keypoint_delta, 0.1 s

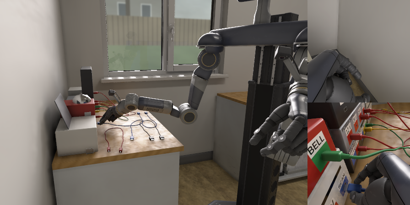R -290 375 1104, -71 69 -14, -21 -2 98, 5, tips 14 33 124, 16 61 126, 7 46 62, -10 43 55, -22 42 50. L 214 180 387, -73 68 2, 4 1 100, 18, tips 15 -24 124, 15 -71 125, 6 -43 74, -10 -40 66, -21 -39 60. Base. Camera 1175, 0 23 97, 100 0 0

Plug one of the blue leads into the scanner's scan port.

R499499499502502507504503497t502514495i502484495m500500500r500500500l500500500 L500500500500500504500500495t500500500i500500500m500500500r500500499l500500500 B500500500
